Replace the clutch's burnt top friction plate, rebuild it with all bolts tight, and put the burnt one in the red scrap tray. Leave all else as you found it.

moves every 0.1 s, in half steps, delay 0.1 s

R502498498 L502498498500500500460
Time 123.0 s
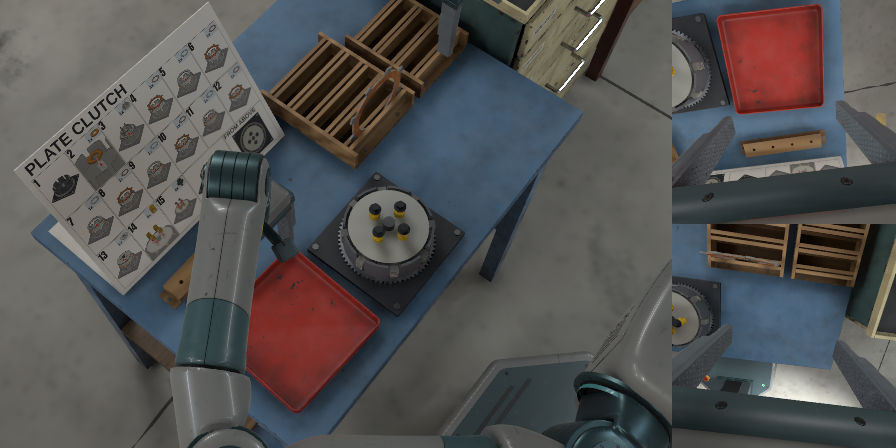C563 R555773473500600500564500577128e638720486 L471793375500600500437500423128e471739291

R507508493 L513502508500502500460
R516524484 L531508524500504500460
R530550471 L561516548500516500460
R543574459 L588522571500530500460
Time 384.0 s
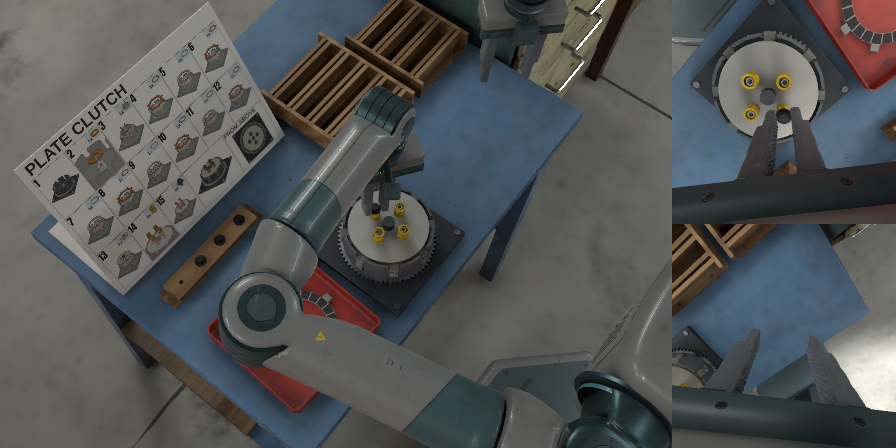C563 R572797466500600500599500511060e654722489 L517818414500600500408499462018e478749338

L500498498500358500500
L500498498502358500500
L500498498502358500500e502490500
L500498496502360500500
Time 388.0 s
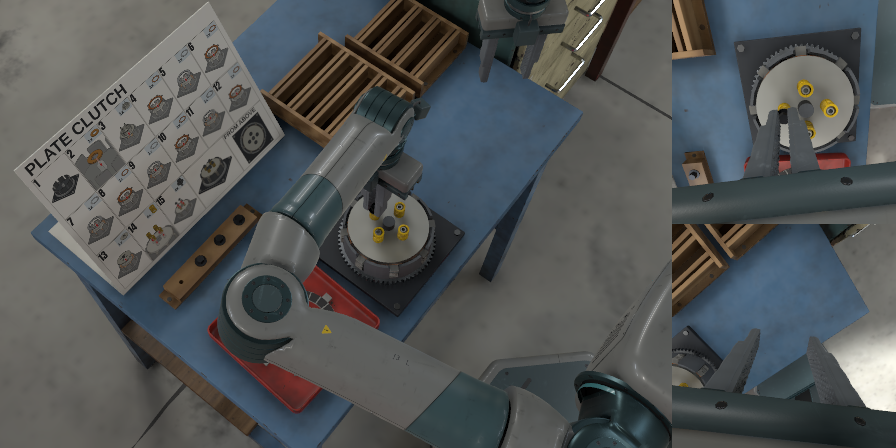C563 R572797466500600500599500511060e654722489 L517818414500600500575500434011e479743338

L500498498500634500500
L500498498500634500500
L500498498500634498500e498516502
L500498498500632498500
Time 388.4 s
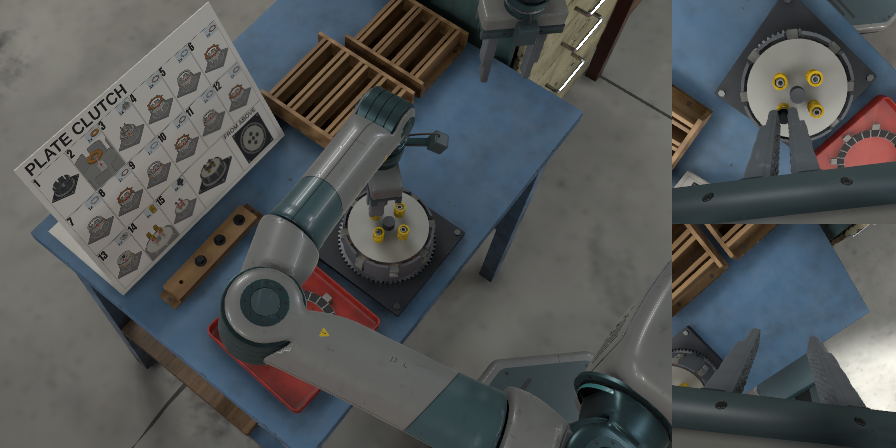C563 R572797466500600500599500511060e654723488 L517818414500600500505500400011e479745338

L500498498500632498500
L500498498502632500500
L500498498502634500500e500510502
L500498498502634500500
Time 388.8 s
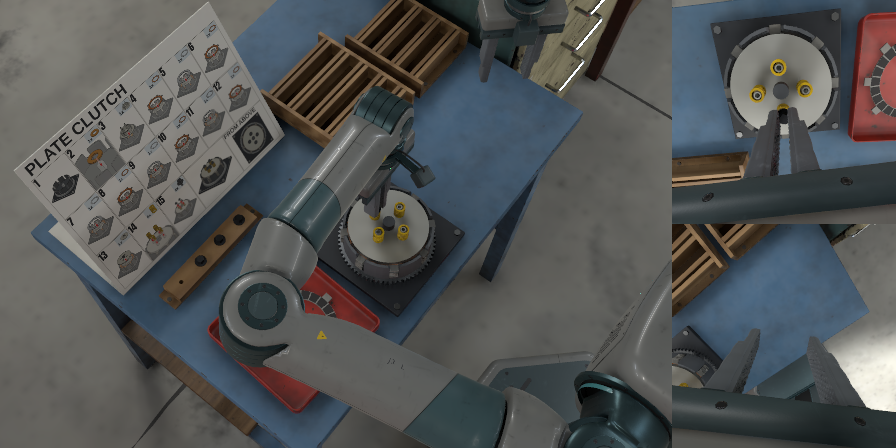C563 R572797466500600500599500511060e654722489 L517818414500600500434500425011e479748338

L500498498500634500500
L500498498500632500500
L500498498500626500500
L500498498502590500500
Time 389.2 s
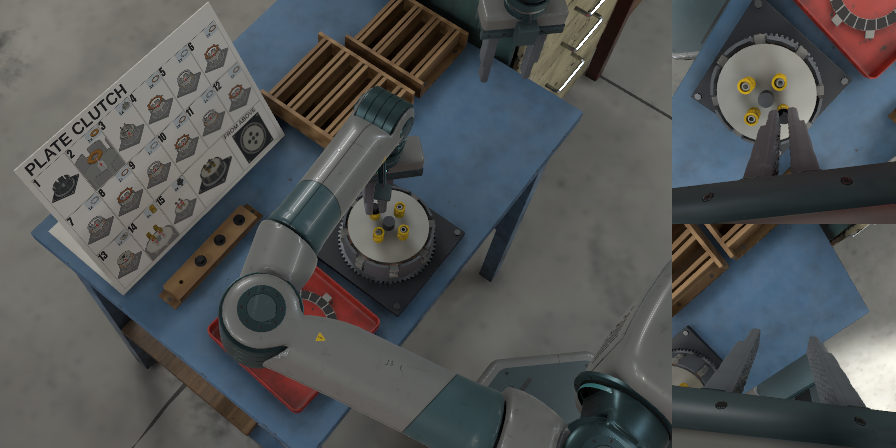C563 R572797466500600500599500511060e654723488 L517818414500600499400500494011e478750338

hold
hold
L500498498500502500500
hold
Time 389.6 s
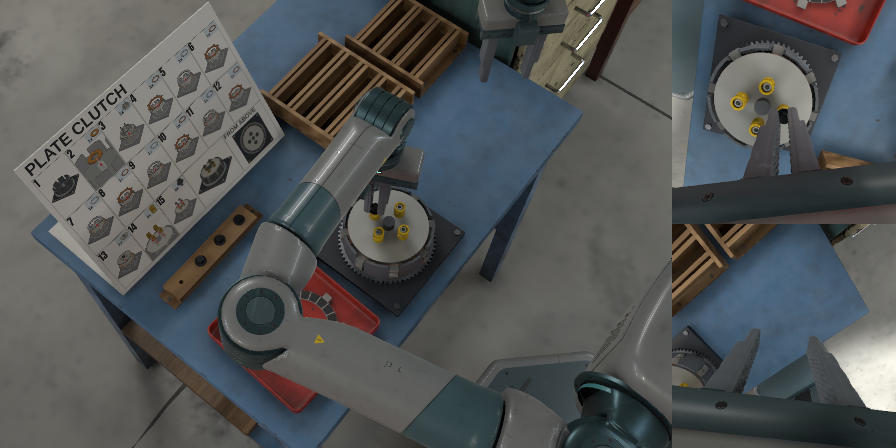C563 R572797466500600500599500511060e654723488 L517818414500600500403500524011e478751338

L500498498500498500507
L500498498500486500500
L500498498500468500500
L500498496500432500500e502494502
L500498496500396500500
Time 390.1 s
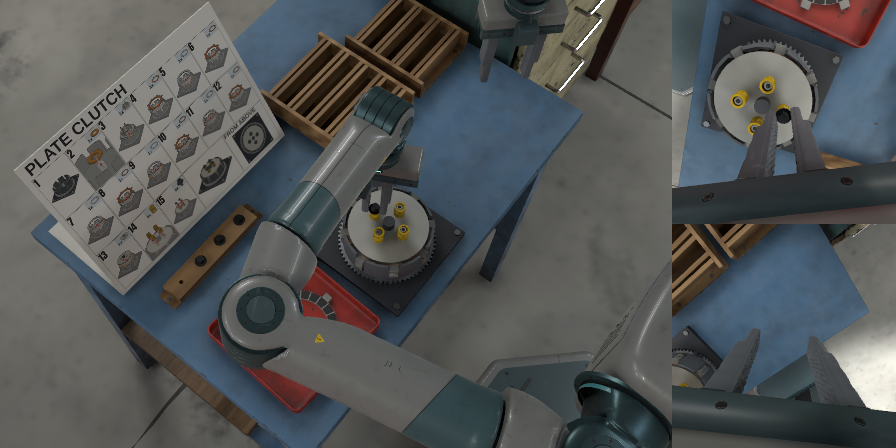C563 R572797466500600500599500511060e654723488 L517818414500600500401500517018e478751338

L500498496500372500500
L500498498500362500500e502486500
L500498498500360500500
L500498498500358500500
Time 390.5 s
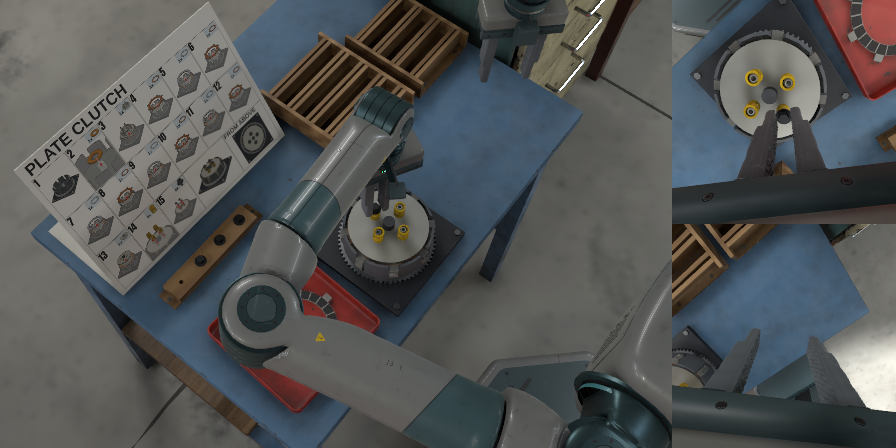C563 R572797466500600500599500511060e654723489 L517818414500600500412500452018e478749338

L500498496500358500500
L500498496500360500500
L500498498500360500500e502486500
L500498498500360500500
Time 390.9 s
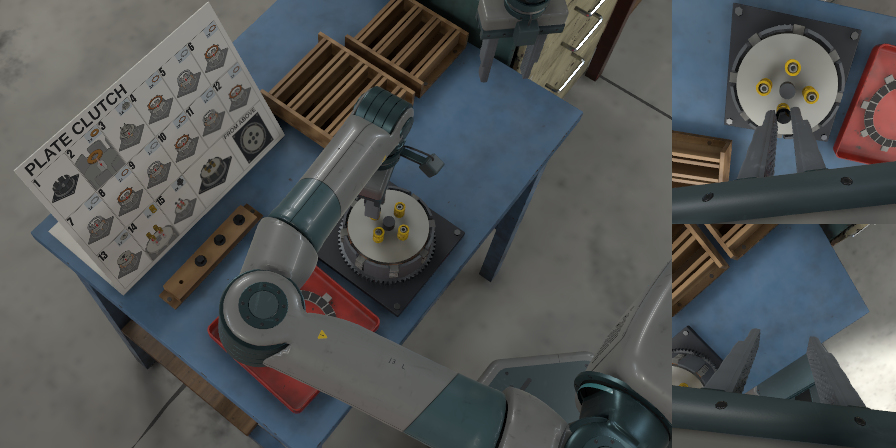C563 R572797466500600500599500511060e654723488 L517818414500600500476500403018e479747338

L500498498500358500500
L500498498500360500500
L500498498500360500500e504482500
L500498498500360500500
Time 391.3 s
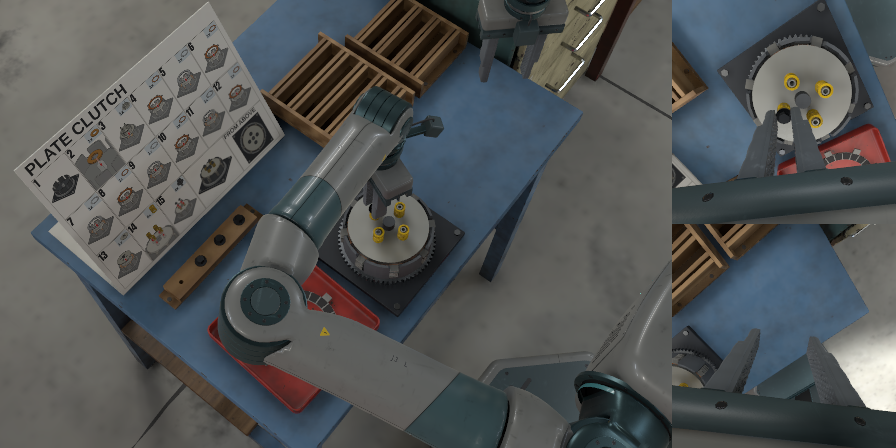C563 R572797466500600500599500511060e654722489 L517818414501600500556499417018e479744338

L502498496500358502500
L502500496500358502500
L500498498502360502500
L500498498502360500500e504478499
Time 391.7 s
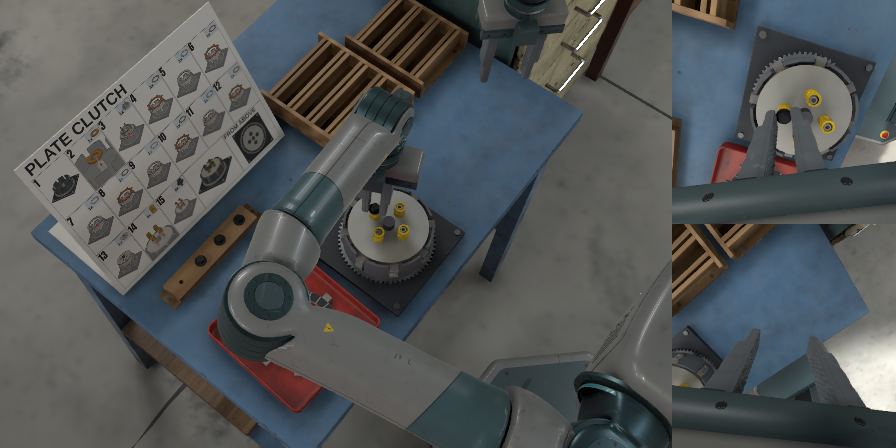C563 R572797466500600500599500511060e654723488 L517818414500600500599500486018e480741338

L500498498502360500500
L500498498500360500500
L500498496500360500500
L500498498500358500500
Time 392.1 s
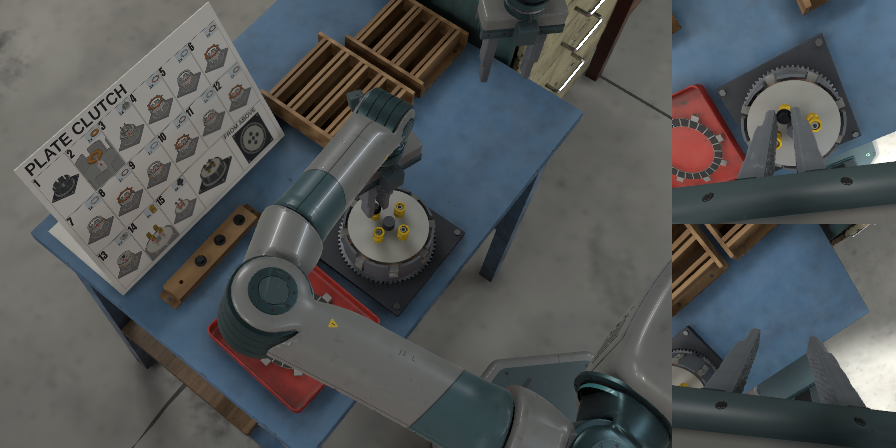C563 R572797466500600500599500511060e654723488 L517818414500600500578500563018e481737338

L500498496500358500500e508474501
L500498498500364500500
L500498496500392500500
L500498498500426500500
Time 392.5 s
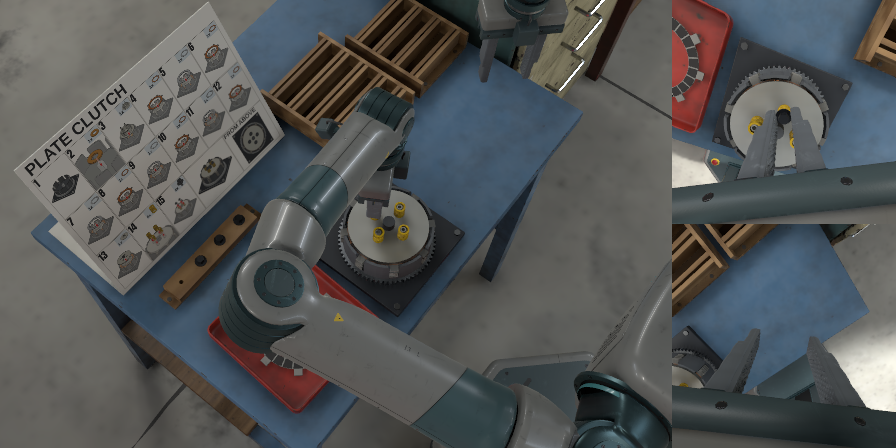C563 R572797466500600500599500511060e654723489 L517818414500600500506500600018e482732338

L500498498500462500500
L500498498500486500491
L500498498500510500500
L500498496500530500500
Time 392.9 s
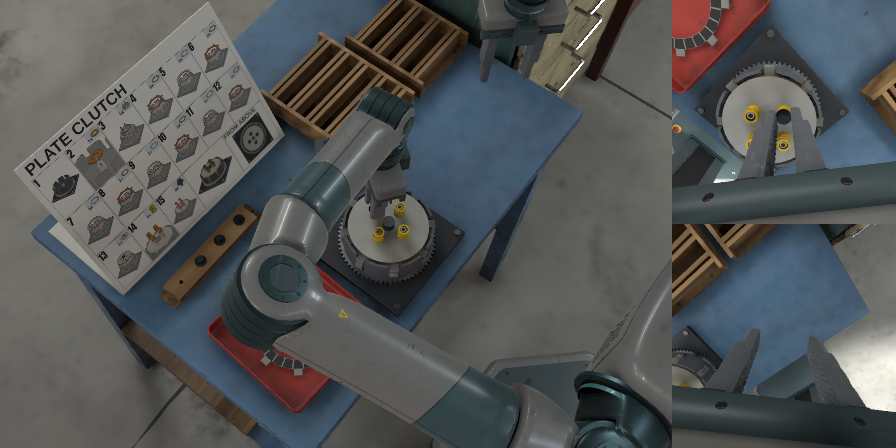C563 R572797466500600500599500511060e654723488 L517818414500600500473500596016e483731339

L500498498502566500497
L500498498502600500500
L500498498500624500497
L500498498500632500497e494524501
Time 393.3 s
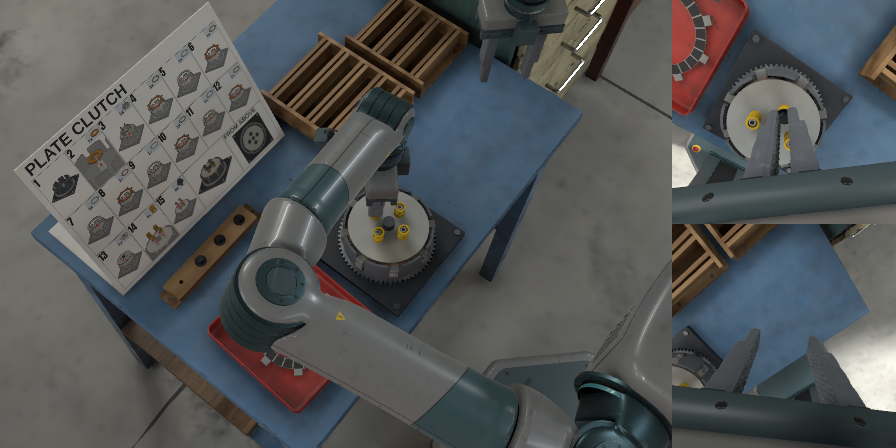C563 R572797466500600500599500511060e654723488 L517818414500600500504500600011e482733338

L500498498500632500497
L500498498500632500497
L500498498500632500497
L500498498500634498497
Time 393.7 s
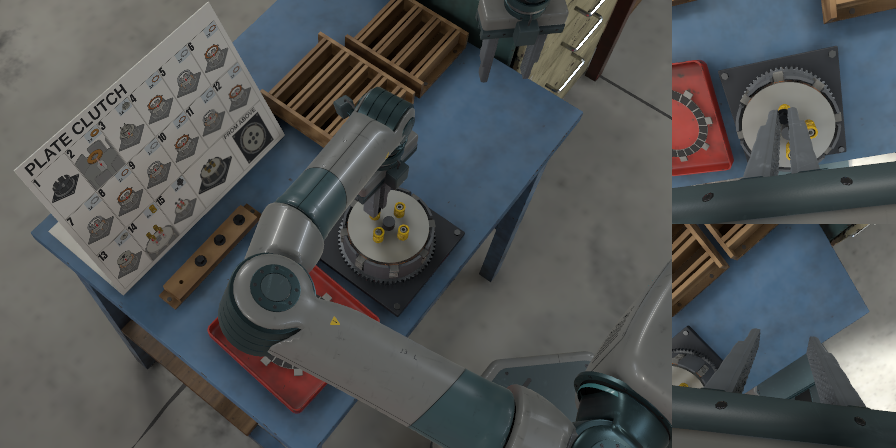C563 R572797466500600500599500511060e654723488 L517818414500600500573500568011e481737338

L500498498500634498500e494522499
L500498498500634498500
L500498498502632500500
L500498498502632500497
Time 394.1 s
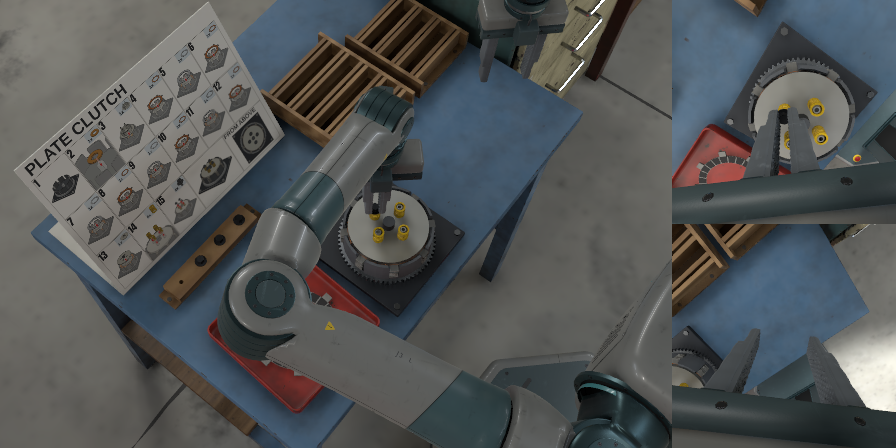C563 R572797466500600500599500511060e654722488 L517818414500600500600500496011e480740338

L500498498500632500497
L500498498500634500500e498516502
L500498496500634500497
L500498496500634500500
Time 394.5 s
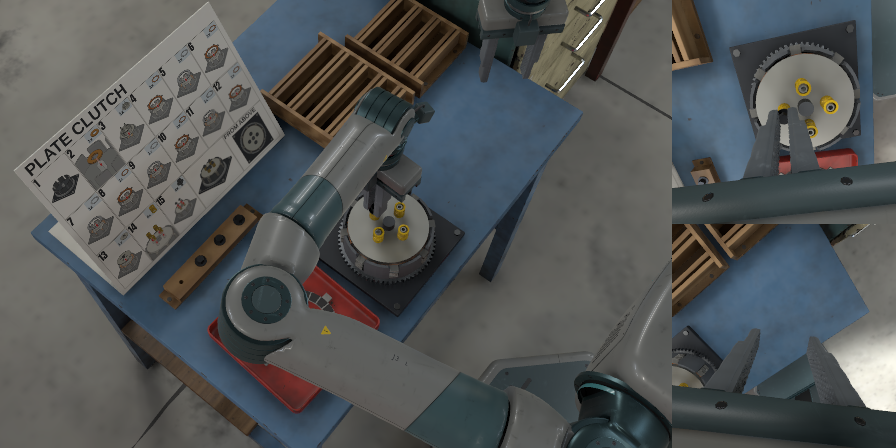C563 R572797466500600500599500511060e654723489 L517818414500600500568500427011e479744338

L500498498500632500497
L500498498500632500497
L500498498500632500497e500514504
L500498498500634500500
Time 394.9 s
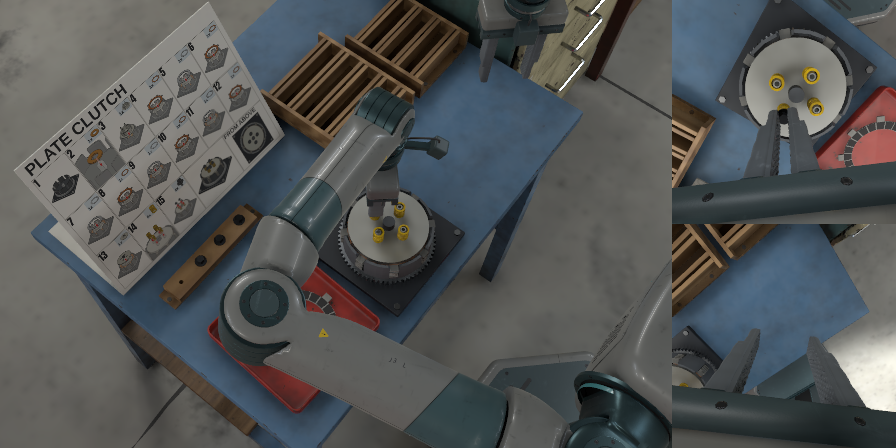C563 R572797466500600500599500511060e654723489 L517818414500600500496500400011e479746338

L500498498500634500497
L500498498500634500500
L500498498500632500500
L500498498500632500500e500510502
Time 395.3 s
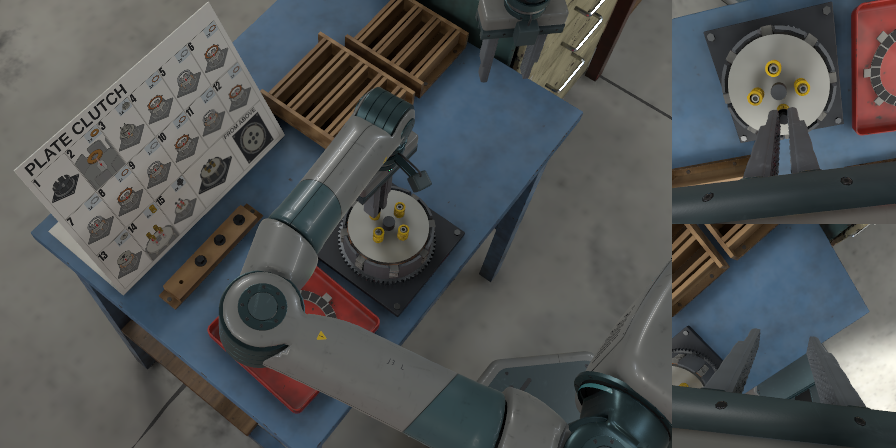C563 R572797466500600500599500511060e654723489 L517818414500600500426500433011e478749338

L500498498500632500500
L500498498500626500500
L500498498500590500500
L500498498500548500500
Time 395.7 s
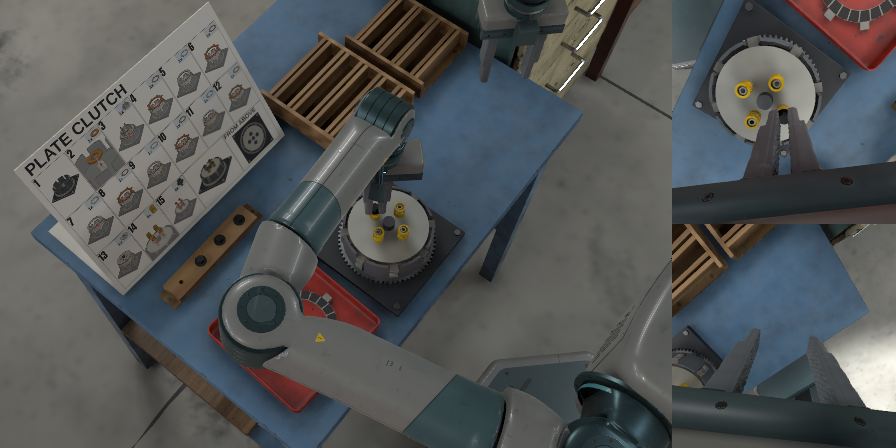C563 R572797466500600500599500511060e654723489 L517818414500600500400500503011e478750338

hold
hold
hold
L500498498500486500510
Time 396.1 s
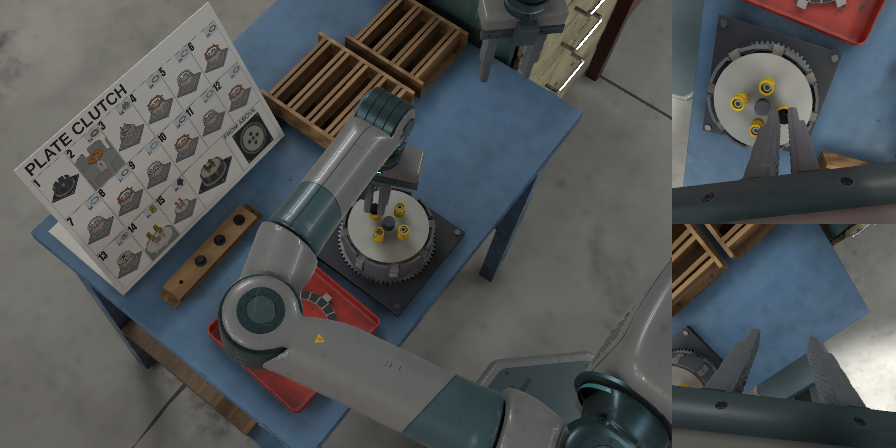C563 R572797466500600500599500511060e654723488 L517818414500600500403500524011e478751338

L500498498500468500507
L500498498500430500500
L500498496500396500500e500490498
L500498496500370500500
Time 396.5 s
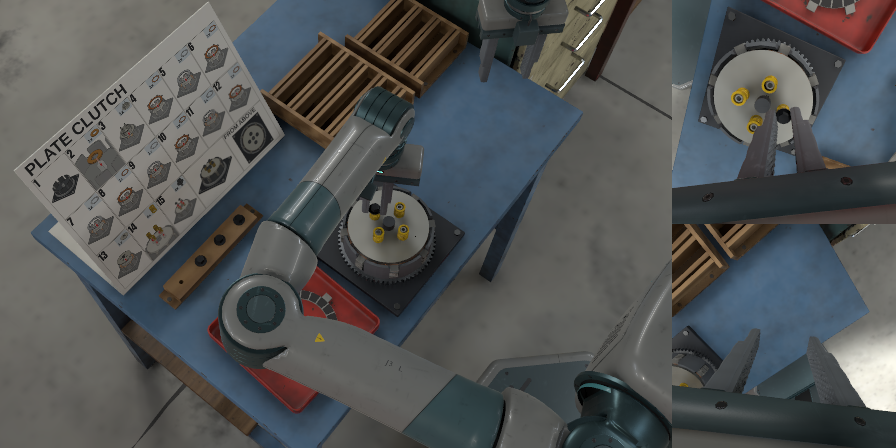C563 R572797466500600500599500511060e654723488 L517818414500600500400500508018e478751339

L500498496500362500500
L500498498500360500500
L500498498500360500500
L500498498500360500500e502486500
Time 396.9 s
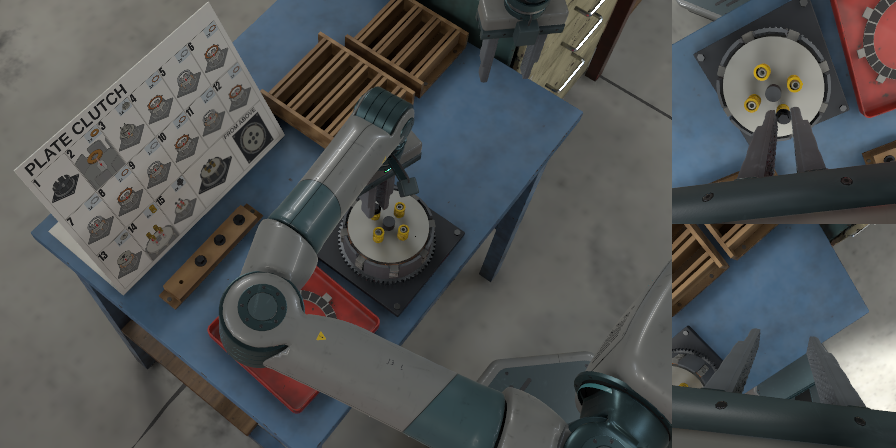C563 R572797466500600500599500511060e654723488 L517818414500600499424500435018e479749338

L500498498500358500500
L500498498502358500500
L502498498502358500500
L500498496500360500500e502482498
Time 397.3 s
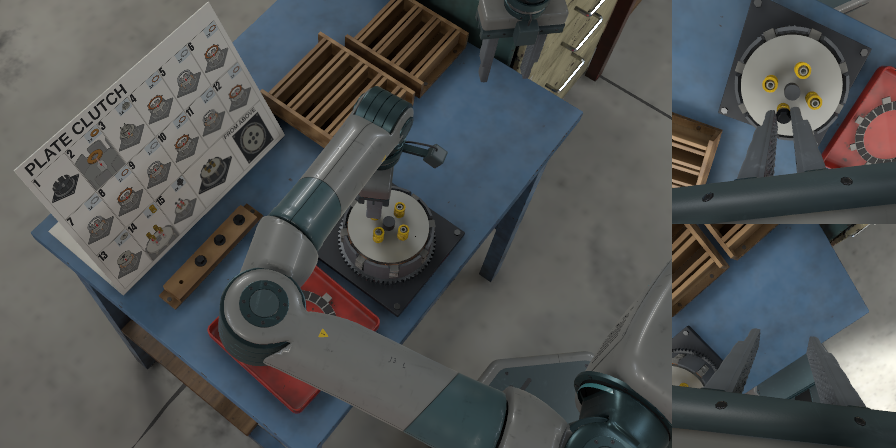C563 R572797466500600500599500511060e654723488 L517818414500600499497499400018e479746338

L500498496500360500500
L500498498500360500500
L500498498500360500500
L500498498500360500500
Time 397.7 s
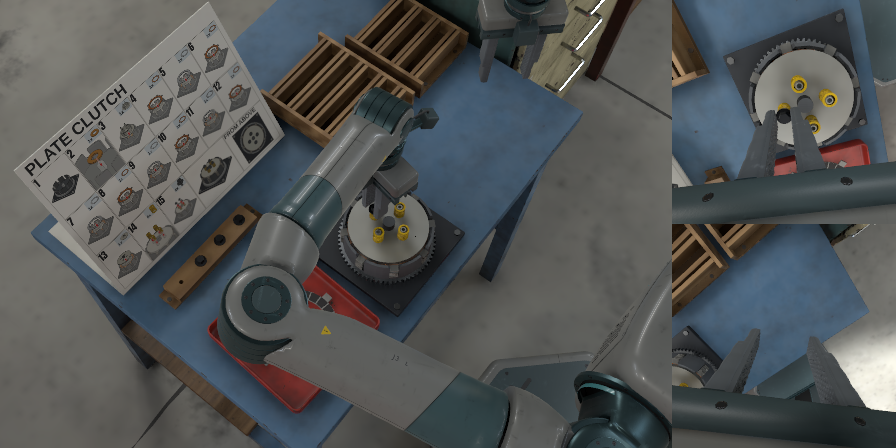C563 R572797466500600500599500511060e654723488 L517818414500600500572500430018e479743338

L500498498500360500500
L500498498500360500500e504482500
L500498496500358500500
L500498496500358502500
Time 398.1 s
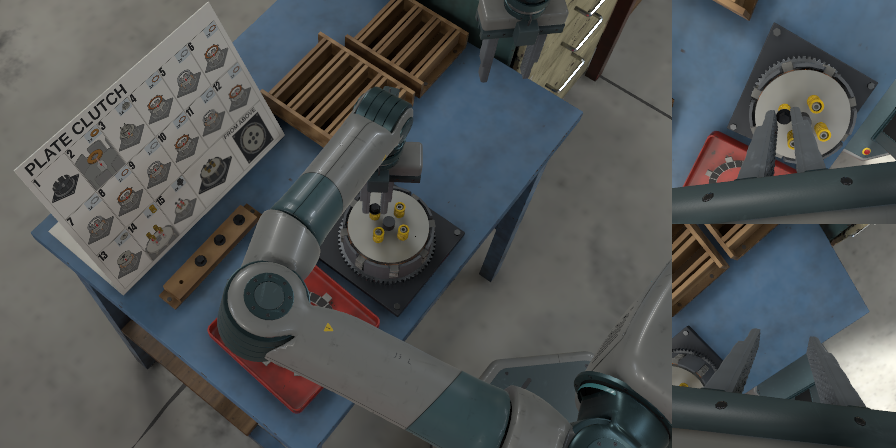C563 R572797466500600500599500511060e654723488 L517818414500600500600500506018e480740338

L502498496500358502500
L500498498500360502500e508476503
L500498498502360500500
L500498498502360500500
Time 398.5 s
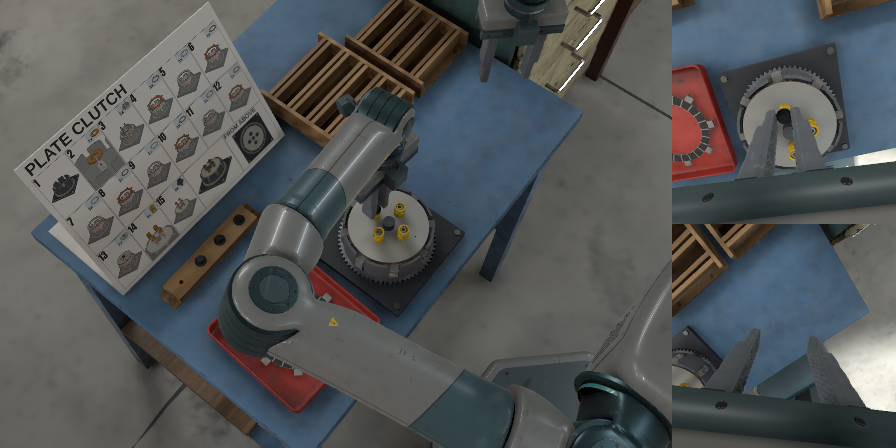C563 R572797466500600500599500511060e654723488 L517818414500600500563500578018e481736338

L500498496500364500500
L500498496500392500500
L500498498500426500500
L500498498500462500500
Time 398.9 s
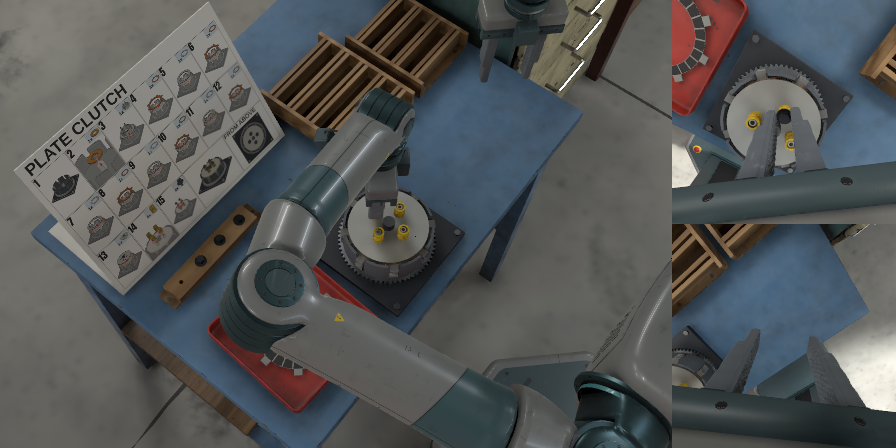C563 R572797466500600500599500511060e654723488 L517818413500600500489500599018e482733338

L500498498500486500490
L500498498500508500500
L500498498500530500500e500502502
L500498498500564500500
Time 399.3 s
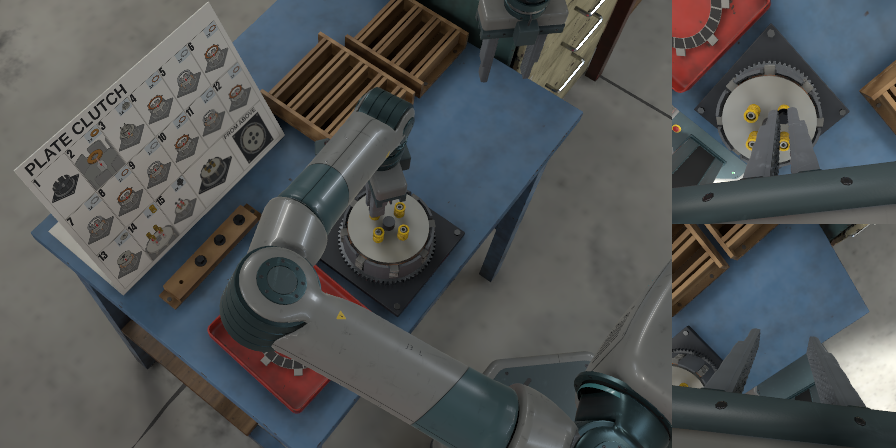C563 R572797466500600500599500511060e654723488 L517818414500600500474500597011e482732338

L500498498500596500497
L500498498500616500497
L500498498500622500497
L500498498502624500500
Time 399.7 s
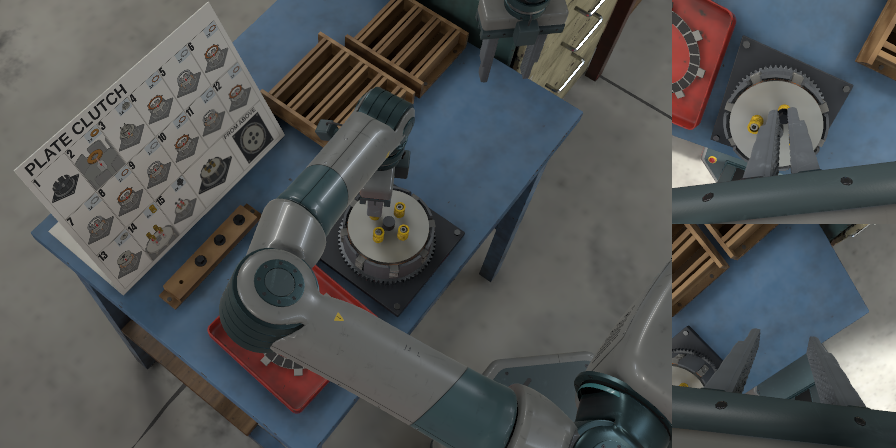C563 R572797466500600500599500511060e654723489 L517818414500600500521500598011e482734339

L500498498502624498500e494522499
L500498498500626498497
L500498498500626500500
L500498498500626500500
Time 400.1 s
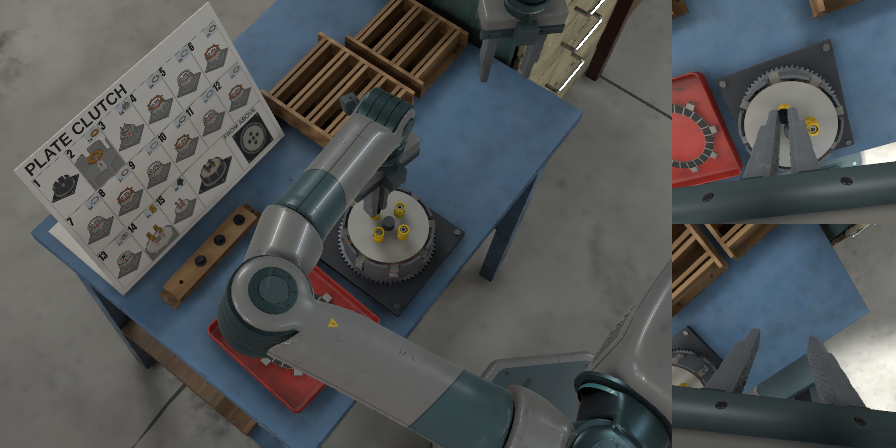C563 R572797466500600500599500511060e654723489 L517818414500600500581500558011e481738338

L500498498502624500497
L500498498500624498497
L500498498500626498500e496518500
L500498498500626500497
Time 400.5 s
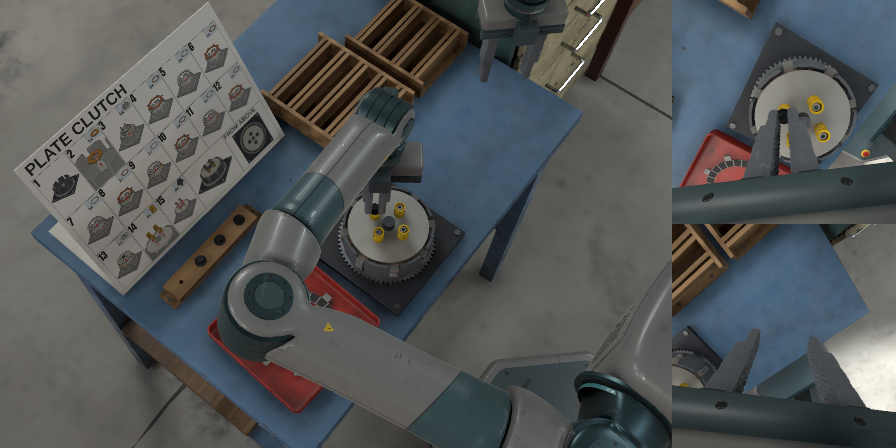C563 R572797466500600500599500511060e654723489 L517818414500600500599500488011e480741338

L500498498502618500500
L500498498502584500500
hold
L500498498500516500500
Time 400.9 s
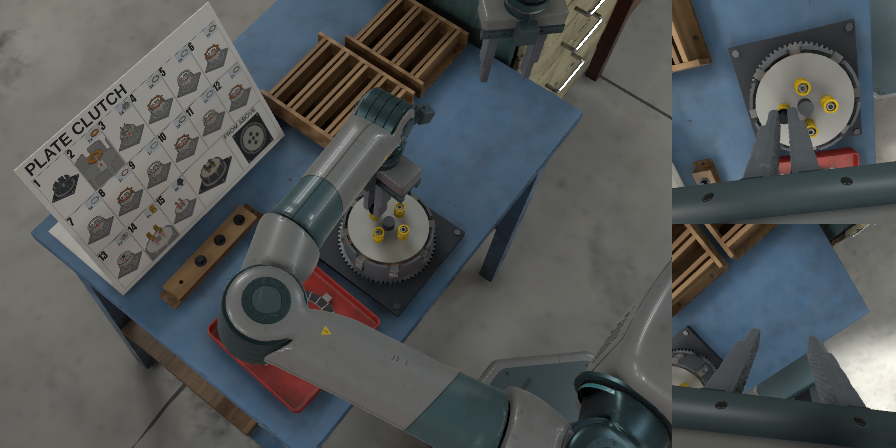C563 R572797466500600500599500511060e654723489 L517818414500600500570500429011e479744338

hold
hold
hold
L500498498500500500510
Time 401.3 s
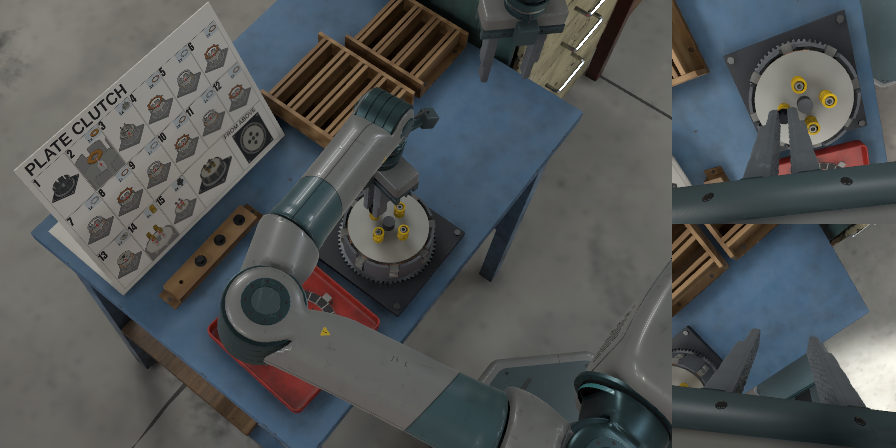C563 R572797466500600500599500511060e654723488 L517818414500600500565500424011e479744338

L500498498500500500507
hold
hold
hold
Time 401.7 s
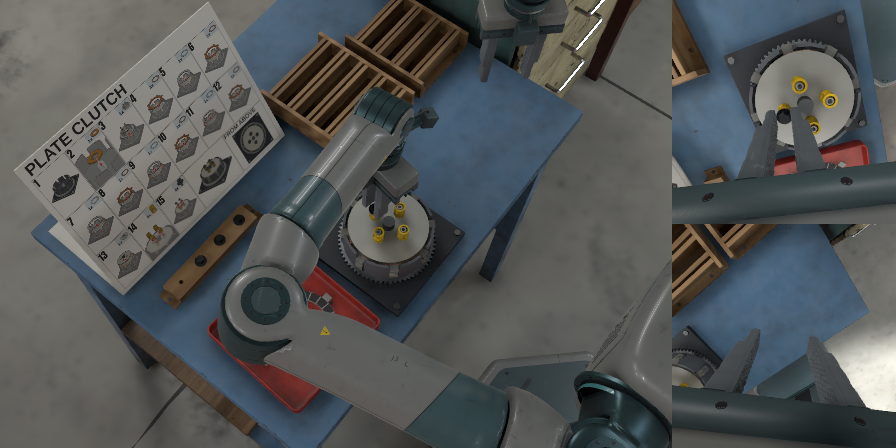C563 R572797466500600500599500511060e654723489 L517818414500600500565500424018e479744338

hold
L500482496
L497466496500498500500
L471452490500488500500
L439454485500474500500
L398468477500456500500
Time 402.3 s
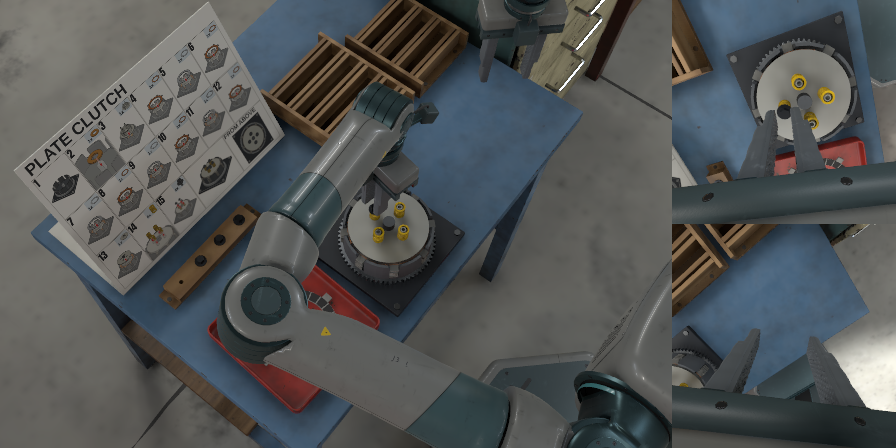C563 R572797466500600500599500511060e654723488 L516814413500600500566500425018e479742337

L369482470500446500500e478494435
L351498466500438500500
L345508465500436500500
L345518467500436502500
